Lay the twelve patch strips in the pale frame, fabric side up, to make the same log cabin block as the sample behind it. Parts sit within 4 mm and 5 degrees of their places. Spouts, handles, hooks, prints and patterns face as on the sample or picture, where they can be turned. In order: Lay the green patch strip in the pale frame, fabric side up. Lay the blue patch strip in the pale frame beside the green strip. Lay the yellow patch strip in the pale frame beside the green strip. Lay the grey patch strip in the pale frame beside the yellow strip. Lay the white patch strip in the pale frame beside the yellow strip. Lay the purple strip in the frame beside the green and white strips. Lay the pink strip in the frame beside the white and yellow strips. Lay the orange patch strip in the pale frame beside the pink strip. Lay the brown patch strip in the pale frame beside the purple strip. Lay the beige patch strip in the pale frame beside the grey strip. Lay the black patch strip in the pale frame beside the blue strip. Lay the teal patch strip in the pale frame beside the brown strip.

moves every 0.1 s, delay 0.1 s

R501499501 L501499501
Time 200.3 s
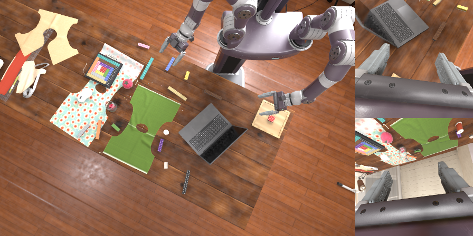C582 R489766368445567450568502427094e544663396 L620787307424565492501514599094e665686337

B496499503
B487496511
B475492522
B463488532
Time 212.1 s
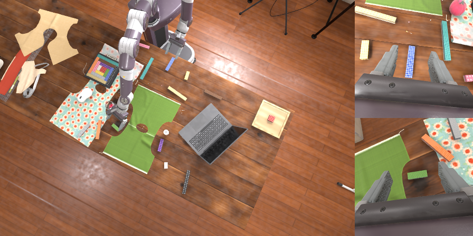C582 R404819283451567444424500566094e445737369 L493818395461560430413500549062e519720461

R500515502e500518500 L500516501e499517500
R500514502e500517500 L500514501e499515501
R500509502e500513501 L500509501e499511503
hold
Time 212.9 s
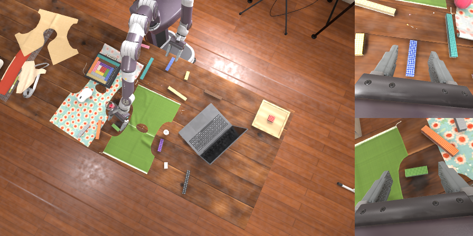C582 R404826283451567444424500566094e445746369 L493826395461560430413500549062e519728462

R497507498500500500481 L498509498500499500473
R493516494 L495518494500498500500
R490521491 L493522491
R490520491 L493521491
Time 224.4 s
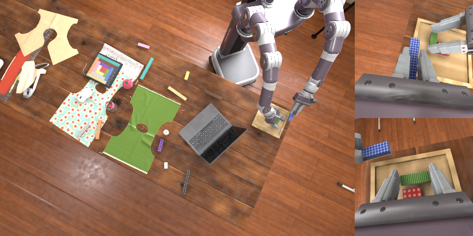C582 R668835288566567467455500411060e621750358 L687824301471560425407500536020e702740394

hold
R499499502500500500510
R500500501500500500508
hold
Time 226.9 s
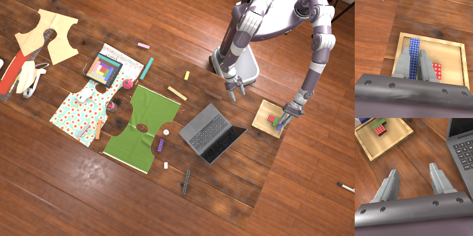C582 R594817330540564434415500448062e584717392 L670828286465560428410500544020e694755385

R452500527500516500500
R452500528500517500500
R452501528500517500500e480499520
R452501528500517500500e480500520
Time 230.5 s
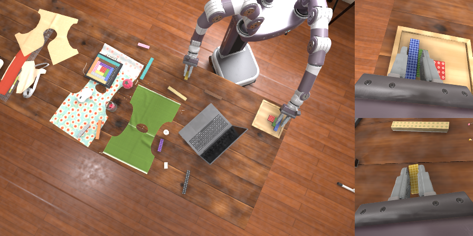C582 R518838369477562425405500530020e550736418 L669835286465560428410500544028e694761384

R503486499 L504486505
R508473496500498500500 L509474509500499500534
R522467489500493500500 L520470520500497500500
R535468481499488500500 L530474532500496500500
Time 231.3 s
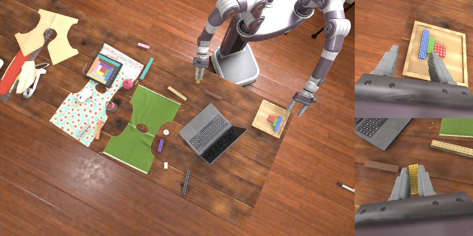C582 R541820355496563422400499504020e565720411 L689820305472560425406500535062e703736397

R550492472499482499500 L540495540501493500500
R551494473499482499500e509499489 L540497541501493500500e517481520
R551496473499481500500 L541499541501492500500
R552498473500481500500 L541500540501492500500
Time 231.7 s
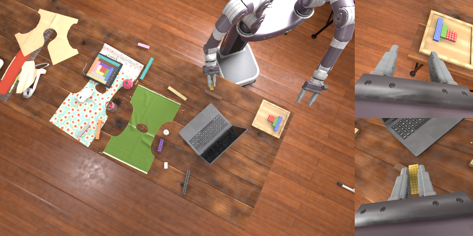C582 R563818342517562424403500478020e572718402 L707819322480560423403500524062e710728407

R551498473500482500500 L540500540501491500500
R550498473499482499500 L541500541501490500500
R550499473499483499500 L541500541500490500500
R549499473499483500500 L541500540500490500500
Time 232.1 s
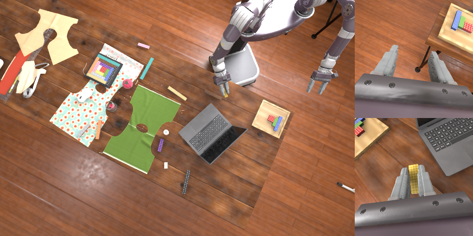C582 R584818329536562431412500453020e580719392 L724819339491561421401500511062e717723416

R549500474500484500500 L541501540501489499500
R549500474500485499500 L541502540501488499500
R548500474499486499500 L541504540501487500500
R548501474499486500500 L541504540500487500500
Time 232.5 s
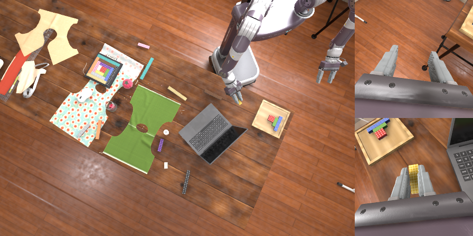C582 R605818317551562441424500435020e588722382 L742820356505561421400500494062e724721425

R548502474499486500500 L541505541500486500500
R548503474499487500500 L540507540501486500500
R547504474500488500500 L537508537501487500500
R547505474500489499500 L533509532501488500500
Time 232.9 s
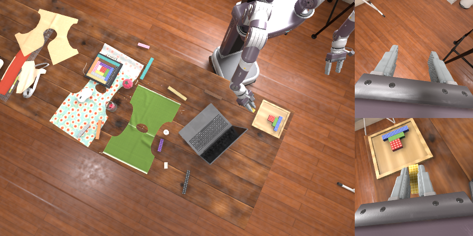C582 R626820305561563452439500421020e598728372 L759823373520561424403499475062e731722433

R547507474499490499500 L525509524500491499500
R547509474499490500500 L516508517500494499500
R542510476499491500500 L508505509
R536511480499493500500 L502501503501498500500
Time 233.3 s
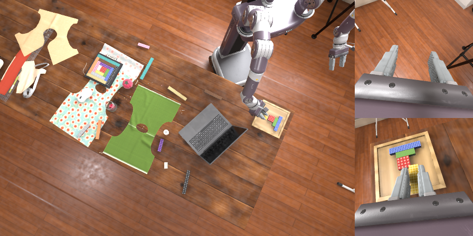C582 R645824293568563462451500413020e608738363 L766826380527561426406500466062e735725435

R526510486500495499500 L500499501500499500500
R517509491500497499500
R508505496
hold
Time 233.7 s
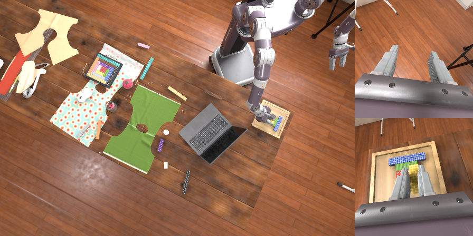C582 R654827289570562466456500410020e612745360 L766826380528562426406500465062e735725435

L499499501
hold
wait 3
R499499500 L499500501
hold
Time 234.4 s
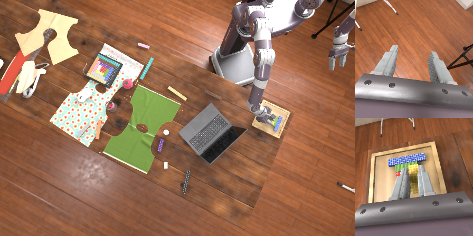C582 R654827289570562465456500410020e612745359 L766826380528562426406500465062e735725435

hold
R500499501
hold
R500503501
R499510499
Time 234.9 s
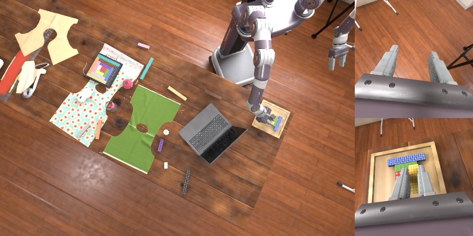C582 R654828288570562465456500410020e612746359 L766826380528562426406500465062e735725435

R499514498500501500500
R499513499
R501509502
R504503505
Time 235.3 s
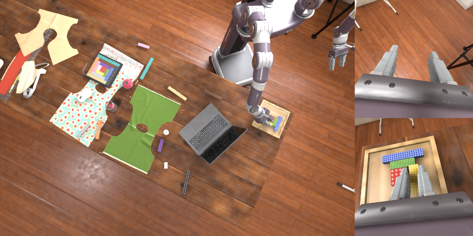C582 R654834288570562465455500411020e612750358 L766826380528562426406500465062e735725435

R504500505
hold
R500500502500500500510
R500500501500500500508
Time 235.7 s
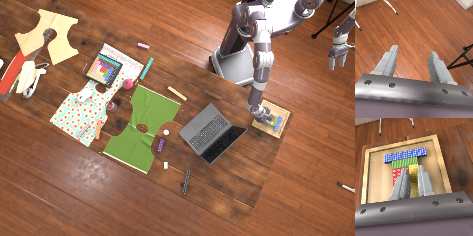C582 R655834289570562465455500411030e612750358 L766826380528562426406500465062e735725435

hold
hold
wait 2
R499489503500502502500
R498479504501506503540
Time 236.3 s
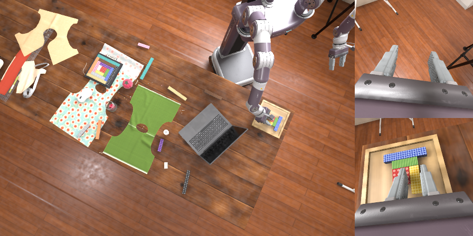C582 R655834289569563465454500411028e613748359 L766826380528562426406500465062e735725435

R498478507503510506540
R498485510505513508540
R497490510506515508511
R497493511506515508500 L500499500
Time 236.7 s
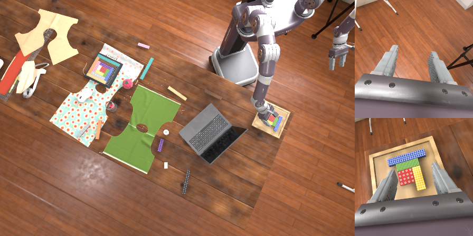C582 R654826292557570457440500420072e617735365 L766826380528562426406500465062e735725435

R496495511507516508500
R495496512507516507500
R495497512506516506500
R495498512505517505500
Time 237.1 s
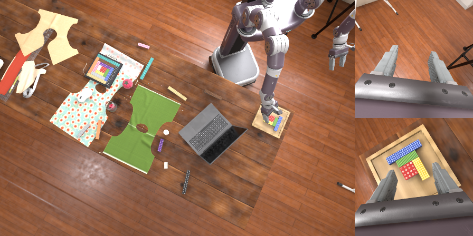C582 R652825296541579454425500434072e621728369 L766826380528562426406500465062e735725435

R495499512505517504500 L499499501
R495500513505517503500
R494500514504518503500
R494500514503518502500
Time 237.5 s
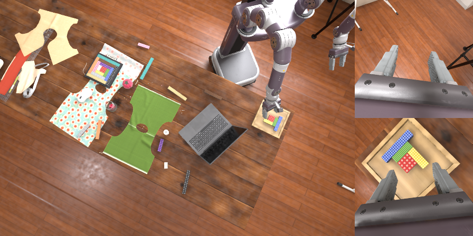C582 R650824301522585451409500459072e627722373 L766826380528562426406500465062e735725435

R494500514502518501500
R493500515500518500500
R494500514498518500500
R494500515497518500500
